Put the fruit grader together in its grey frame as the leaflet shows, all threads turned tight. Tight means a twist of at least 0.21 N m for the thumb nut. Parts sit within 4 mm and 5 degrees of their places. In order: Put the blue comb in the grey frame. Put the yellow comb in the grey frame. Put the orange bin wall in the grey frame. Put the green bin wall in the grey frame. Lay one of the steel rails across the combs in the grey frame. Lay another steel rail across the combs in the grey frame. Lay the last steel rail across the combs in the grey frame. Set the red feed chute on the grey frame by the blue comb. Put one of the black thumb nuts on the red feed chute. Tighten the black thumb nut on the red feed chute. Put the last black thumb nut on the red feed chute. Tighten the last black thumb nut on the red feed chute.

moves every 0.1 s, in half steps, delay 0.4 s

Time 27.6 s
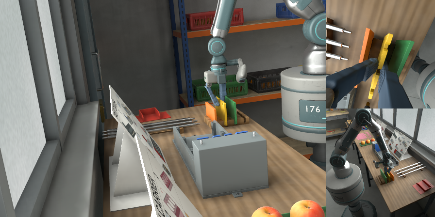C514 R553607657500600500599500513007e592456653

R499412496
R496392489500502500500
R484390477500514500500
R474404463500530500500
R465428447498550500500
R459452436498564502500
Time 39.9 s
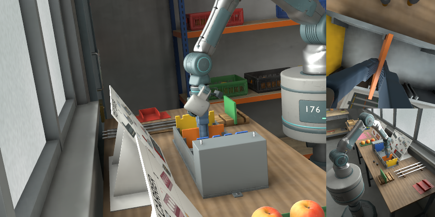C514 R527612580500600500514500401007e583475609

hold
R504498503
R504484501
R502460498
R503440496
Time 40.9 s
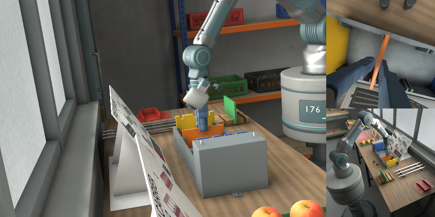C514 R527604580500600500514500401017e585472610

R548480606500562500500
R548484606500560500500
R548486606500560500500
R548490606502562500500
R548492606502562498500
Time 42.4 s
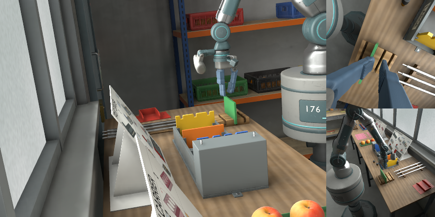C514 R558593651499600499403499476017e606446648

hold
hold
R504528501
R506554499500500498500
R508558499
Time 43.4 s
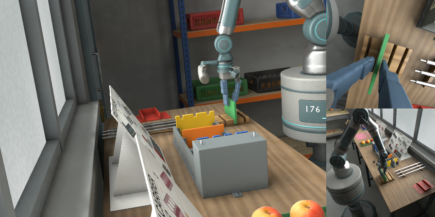C514 R561606658501600500401501487017e597453654

R502498500500500500483
hold
hold
hold
R502492500
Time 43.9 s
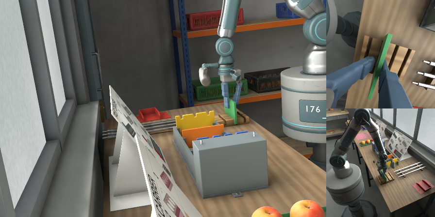C514 R561608658500600500401500487017e594454654

R502472500
R502448500500498502500
R501420494502484502500
R497404481502470500500
R491402460502462500500
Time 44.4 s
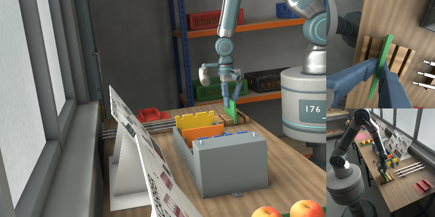C514 R561607658501600500401501487007e594454654

R485412438500462500500
R480430421500462500500
R476448408500460500500
R474466400500460500500
R474476396500460500500
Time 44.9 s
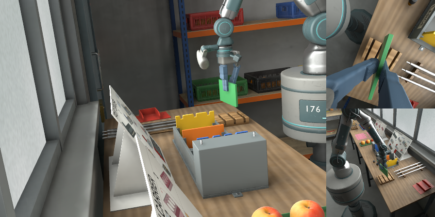C514 R560586652499600502406500466007e611444650

R475488394500460500500
R473494393500460502500
R473500393498462502500
R473506393498462502500
R473510393498460502500
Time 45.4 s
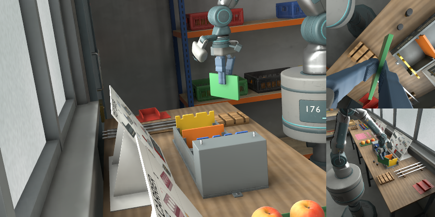C514 R553576627499600503424501435007e617441640

R473514393500460502500
R473516393500460502500
R473520393500460502500
R472522395498460502500
R472524395498460502500
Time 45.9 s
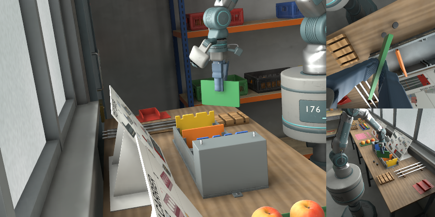C514 R546577600497600503451501413007e611446627

R474526398498462502500
R474528398500462502500
R474530400499462504500
R476530406498464502500
R483526428498476502500
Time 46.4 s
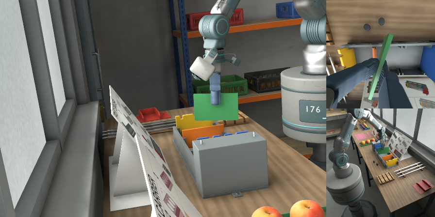C514 R538583572495600502485501401007e603455613

R489522451498488502500
R494512475
hold
hold
hold
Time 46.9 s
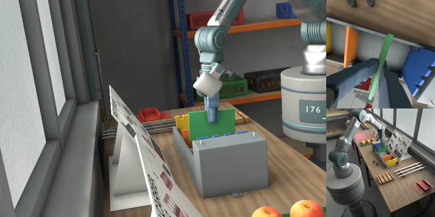C514 R532590550494600501513501401007e596468599

R503502505
R504506509498500500500
R504512509
R505512505
R506512501
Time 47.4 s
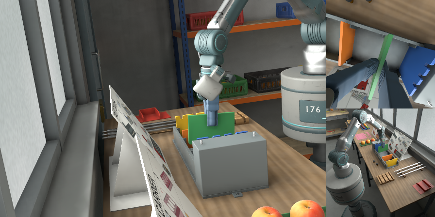C514 R531592548494600500514501401007e595471597

R506510499500500498500
R504514501501500494500
R500520502501500492500
R500530502501500492500
R500536502501500492500
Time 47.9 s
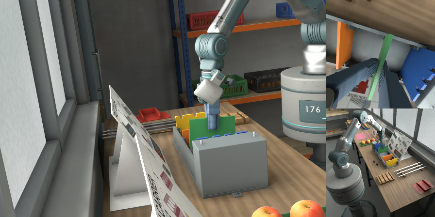C514 R532595549494600499514499401007e594472597

R500538502
R502536502
R504526503
R504514503
hold
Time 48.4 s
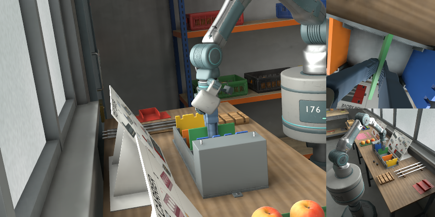C514 R531603548501600499514499401007e590478595

R502500502
hold
hold
R502500502502500500518
hold
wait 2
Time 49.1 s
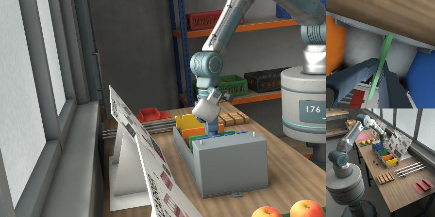C514 R531608548501600499514499401007e588482594

R504486503
R504462501
R504440499
R505434497
R496440511
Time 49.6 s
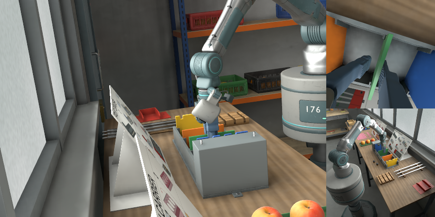C514 R531608548501600500514500401025e588482593

R480444541
R464454573
R456468594
R451484599
R451492601
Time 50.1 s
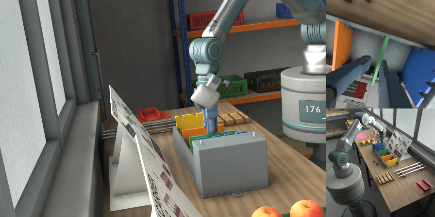C514 R531596549500600500514500401025e591475596

R451496601
R453498603
R451502601
R451504601
R451506601502498502500
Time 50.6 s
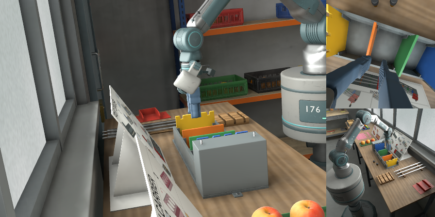C514 R519589571501600500514500401025e587470609

R451508601
R453510601
R453512601
R453514601
R451516599
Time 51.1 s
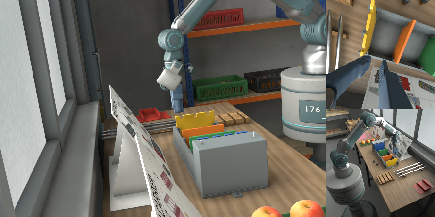C514 R505591597501600500514500401025e580472622

R451520599
R453522599
R454526597500498502500
R454532595
R457540590
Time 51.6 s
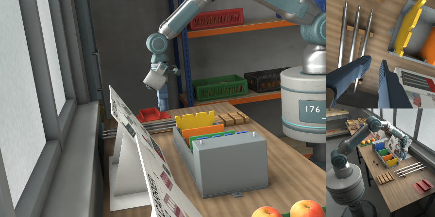C514 R492595623500600500515500401025e572479635

R461550582
R470552564
R485546538
R495530515
R501512504
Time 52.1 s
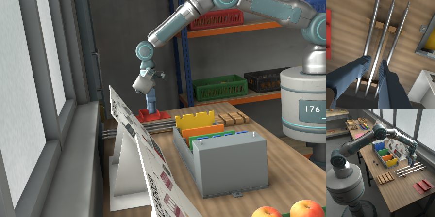C514 R479603647500600499516499401025e563493648

hold
hold
hold
R503524496502500500500
R505548493
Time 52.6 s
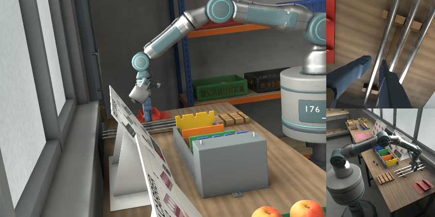C514 R475614657500600499516499401025e559505652

R505552497
R501530504
R503512507
R504502503
hold
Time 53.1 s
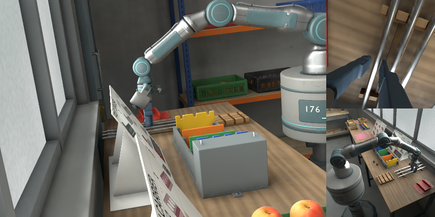C514 R475620656500600500516500401025e558508652

hold
R504498501500500500475
hold
hold
hold
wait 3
